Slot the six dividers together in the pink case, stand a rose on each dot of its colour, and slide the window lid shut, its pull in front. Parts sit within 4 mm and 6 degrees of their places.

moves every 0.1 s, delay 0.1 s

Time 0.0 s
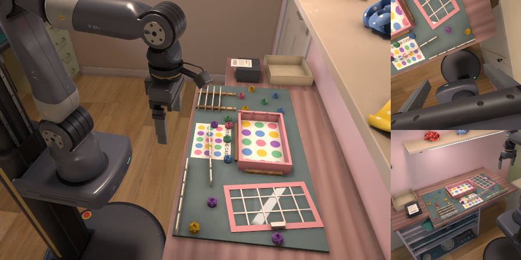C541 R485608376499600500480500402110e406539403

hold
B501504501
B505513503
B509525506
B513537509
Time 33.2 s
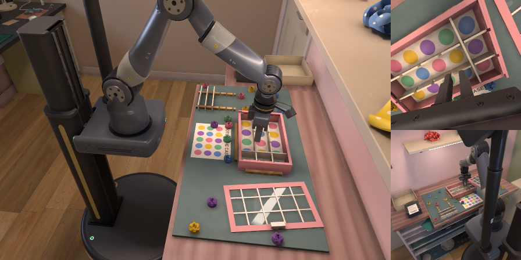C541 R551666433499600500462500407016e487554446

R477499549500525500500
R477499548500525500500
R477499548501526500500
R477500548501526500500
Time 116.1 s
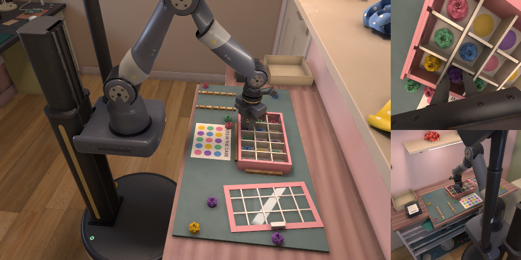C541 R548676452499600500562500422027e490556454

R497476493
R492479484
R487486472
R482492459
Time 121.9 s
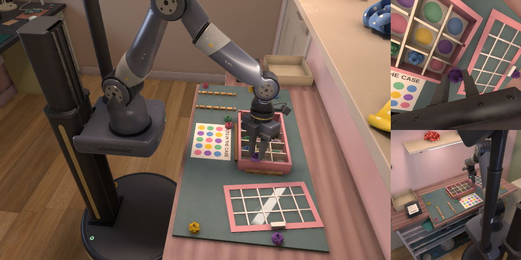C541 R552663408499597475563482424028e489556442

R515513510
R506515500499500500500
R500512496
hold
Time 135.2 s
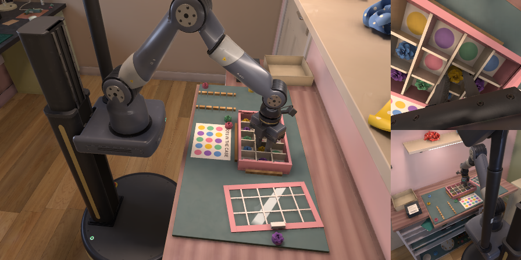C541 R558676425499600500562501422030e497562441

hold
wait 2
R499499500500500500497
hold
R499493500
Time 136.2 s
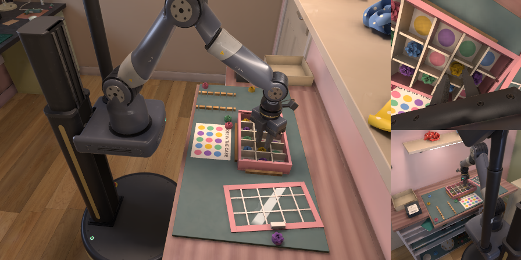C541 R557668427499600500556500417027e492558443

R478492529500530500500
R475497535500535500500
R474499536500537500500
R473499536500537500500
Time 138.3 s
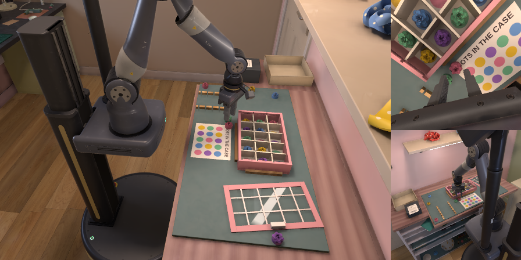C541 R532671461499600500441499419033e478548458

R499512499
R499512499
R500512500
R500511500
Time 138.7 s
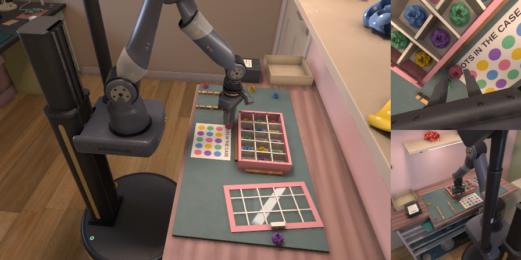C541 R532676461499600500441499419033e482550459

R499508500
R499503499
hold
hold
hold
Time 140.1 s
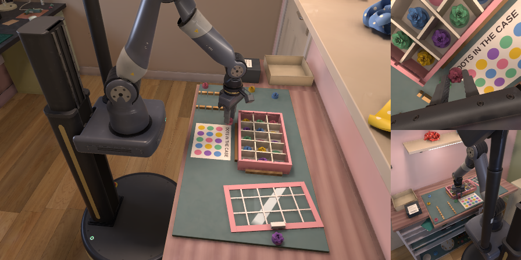C541 R532670461499600500441499419028e477548458

R512479489501503499500
R523488480502506498500
R534495472503509497500
R540498466504511497500
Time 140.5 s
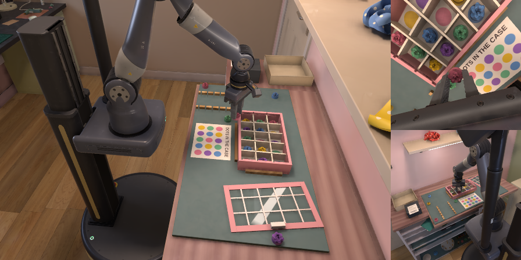C541 R542663454502600503434503425028e478548454

R541500464504511497500
R538504468503510496500
R531509474503509497500
R521514482502506498500
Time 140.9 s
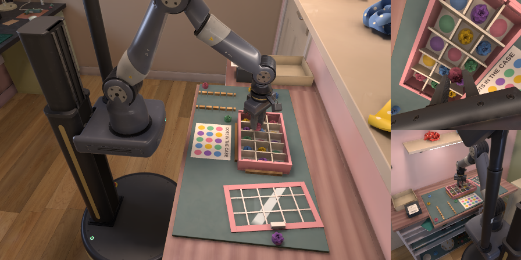C541 R558665440507599508424510436028e488555447

R509517491
R501514499
hold
R499501500
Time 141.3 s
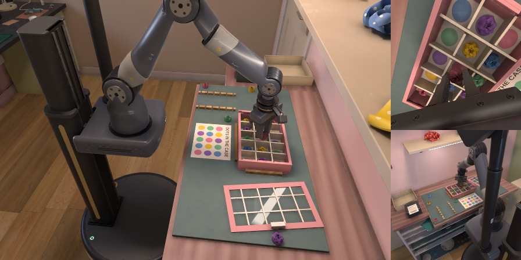C541 R560671438508599508423511438028e493558446

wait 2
R499501500
R498503500
R497504498
R495503497
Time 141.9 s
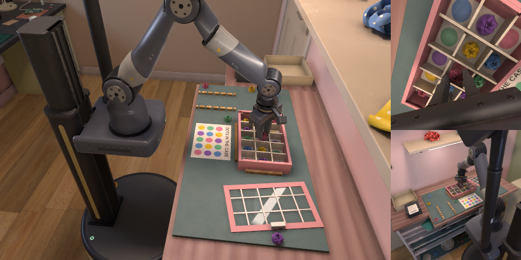C541 R560672438508599508423511438028e493558445

R496503497
R498502499499500501500
R499504500497500504500
R500506501495500506500
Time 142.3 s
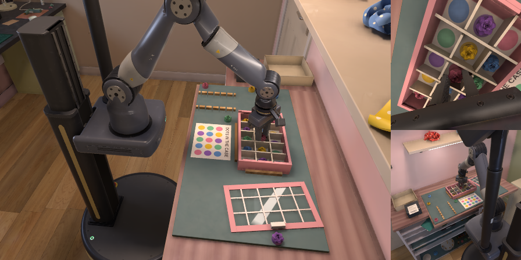C541 R559673437507600507422510438028e494559445

R500507501495500506500
R500506501496501504500
hold
hold
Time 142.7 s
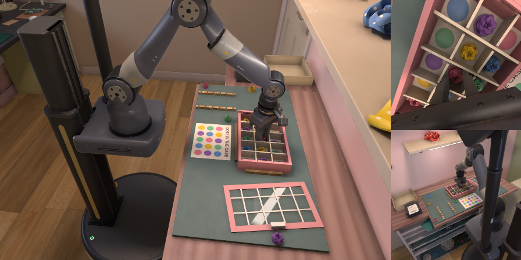C541 R560676438499600500422500438028e497562447

R499499499500500500500
hold
R499500500500500500503
hold
hold
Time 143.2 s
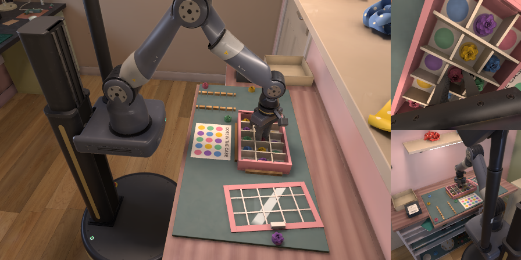C541 R560676437499600500422499438031e498562447

hold
R499499500500500500497
hold
R499493500
R499482499
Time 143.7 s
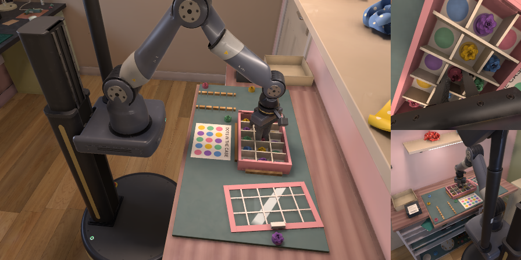C541 R560676438499600500422499438028e497561447

R500476506
R500478517
R500485532
R501493544
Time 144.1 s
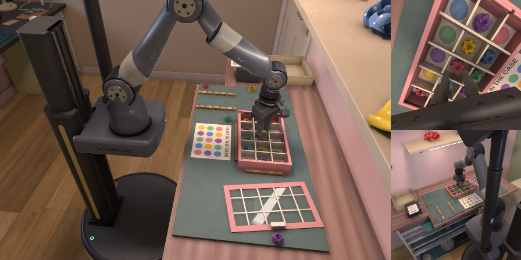C541 R560667443499600500422499438028e493558451

R502498552
R502499554
R502499555
R502500553
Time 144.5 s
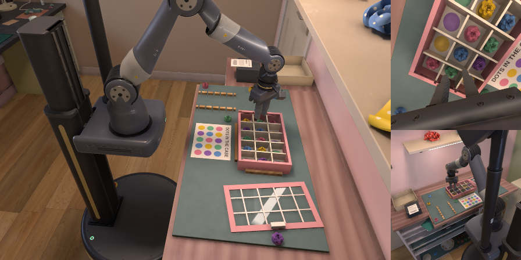C541 R561666465499600499422499438028e494558461

R502500553
R502499553
R502499553
R502499554
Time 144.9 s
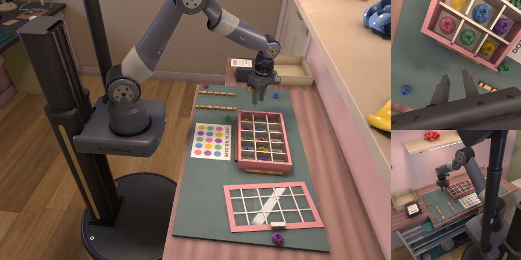C541 R563666488499600499422499438028e495561472

R502499554
R501499553
R501501551
R502504548
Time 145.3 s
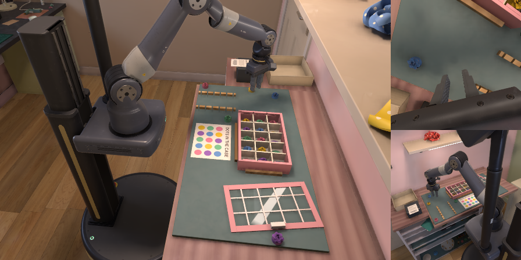C541 R564666512499600499422499438028e498567484

R501508538
R500512523
R500510509
R500505502
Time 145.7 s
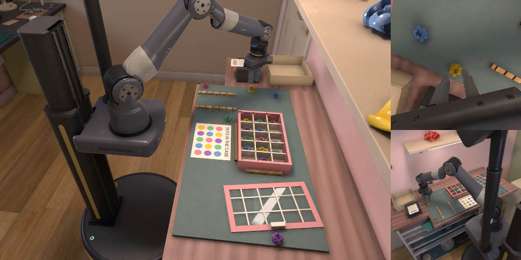C541 R565671526499600499422499438028e500573490

hold
hold
hold
hold
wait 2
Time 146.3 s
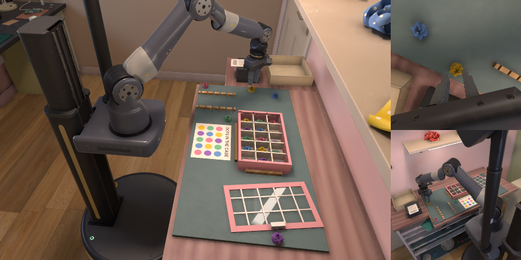C541 R565672526499600499422499438028e500573490

hold
R499506498500500500510
R498513498
R498516499
R499515499
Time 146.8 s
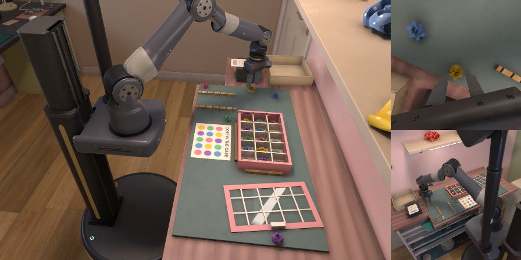C541 R565676526499600499422499438038e501575491

R499509499
hold
hold
hold
R499499499501500500489
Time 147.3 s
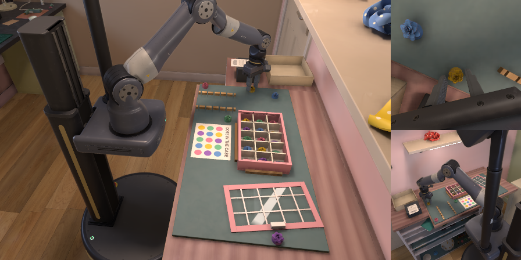C541 R565679526499600499422499438038e502576491

hold
hold
R500499500500500500497
R500498500
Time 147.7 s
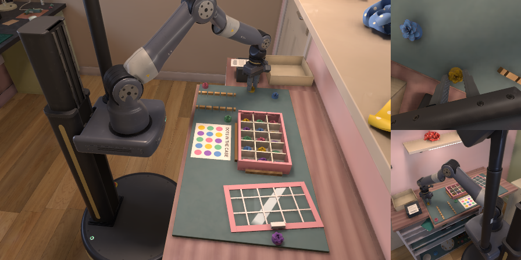C541 R565679526499600500422499438028e502576491

R499491499
R499481498
R499470494500500499500
R500466488500500498500
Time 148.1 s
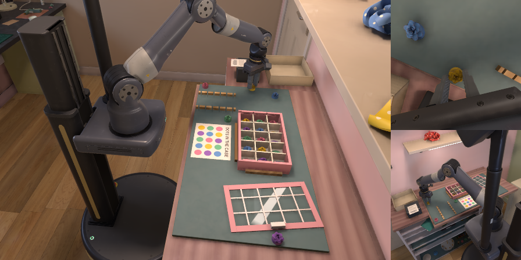C541 R565673526499600500422499438028e500572490

R502472473500500497500
R504482458500500496500
R505492449500500495500
R505497448500500494500
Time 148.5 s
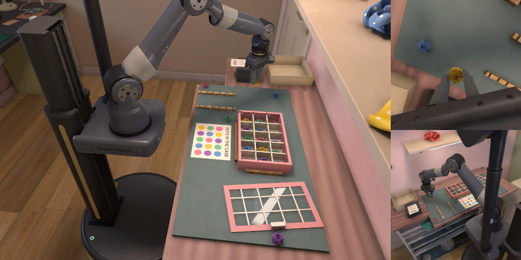C541 R566663512504600500422503438028e495564480

R505499448500500494500
R504499447500500494500
R504499447500500495500
R505499447499500495500
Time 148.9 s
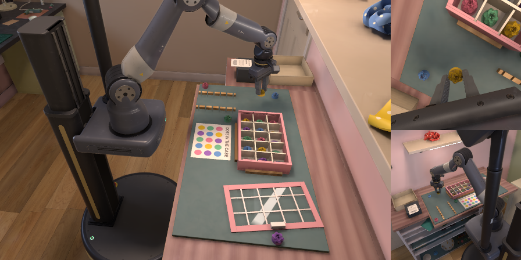C541 R568663490513599501423510438028e492558470

R505499447499500494500
R505499447500500494500
R505498446500500494500
R505500448500500495500
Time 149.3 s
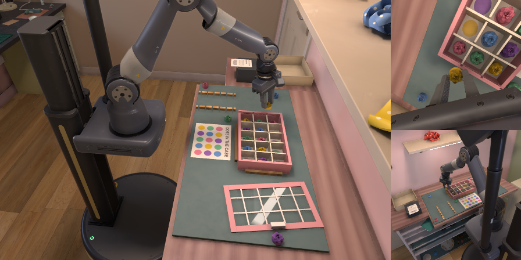C541 R571663467521598501424517438028e490556459

R506505456499500495500
R507511466499500496500
R507514481
R505515493
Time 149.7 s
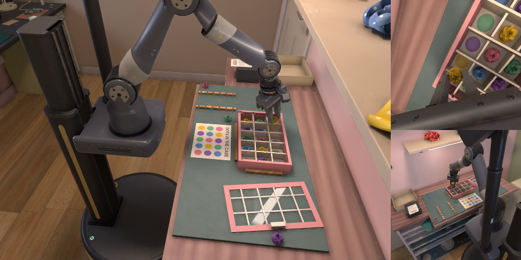C541 R573667450527596500425521437028e493557453

R503509499
hold
hold
hold
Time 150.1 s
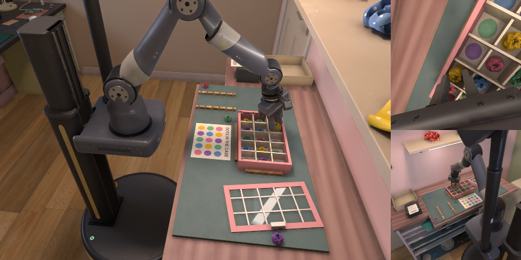C541 R575670449527596500425521437028e495559453

hold
hold
R499499500
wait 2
R497502500
R496505500
R497505500
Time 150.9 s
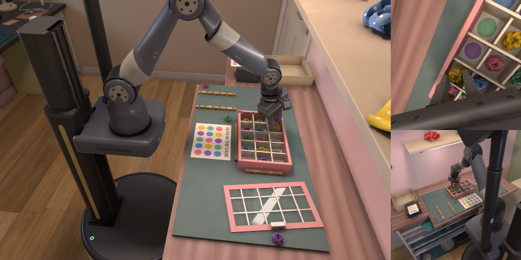C541 R574671450527596500425521437028e495559453

R498503500
R498502498500500502500
R498502496500500505500
R498503496500500507500
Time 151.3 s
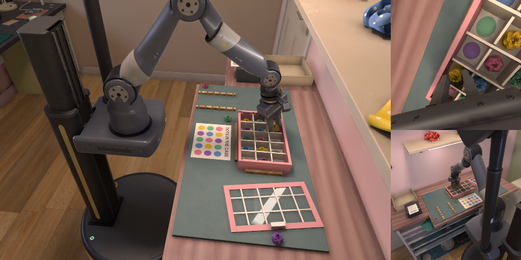C541 R574672449524597500424518437028e496560453

R498504498500500508500
R499505500500500511500
R499506500500500514500
R499507501500500513500
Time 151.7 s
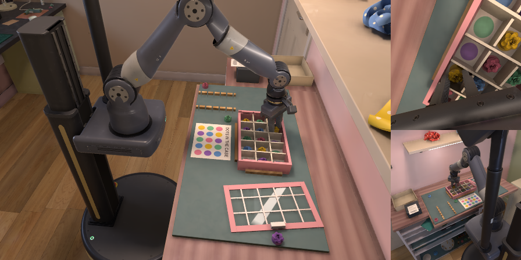C541 R574675449507600500422506437028e502565452

R499506501500500509500
hold
hold
hold
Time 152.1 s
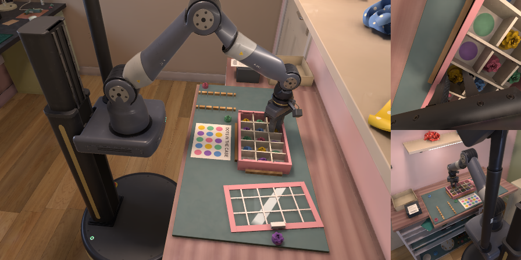C541 R574676449499600500422499437028e505569452

R499499499500500500503
hold
hold
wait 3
R499499500500500500497
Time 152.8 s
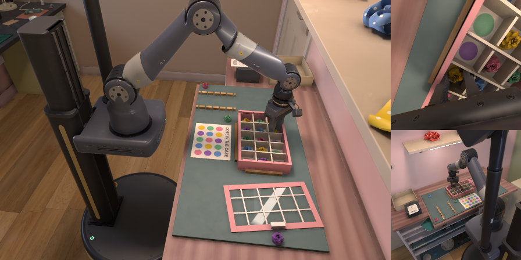C541 R574676449499600500422499437031e505569452

hold
R499496500
R499491500
R499484500
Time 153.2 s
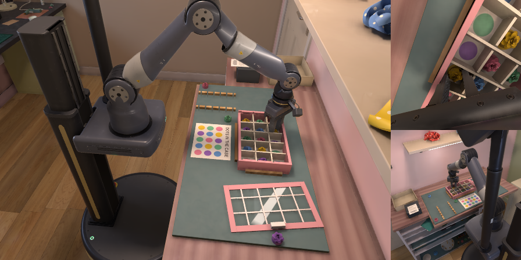C541 R574675449499600500422499437028e505568453

R499478500
R498478494
R496481483500501500500
R494487470
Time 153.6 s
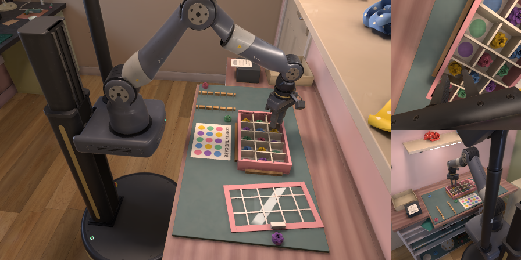C541 R573666446499600500422499438028e501565451

R491493458501501500500
R490497451
R490499448500501500500
R490499447499501500500
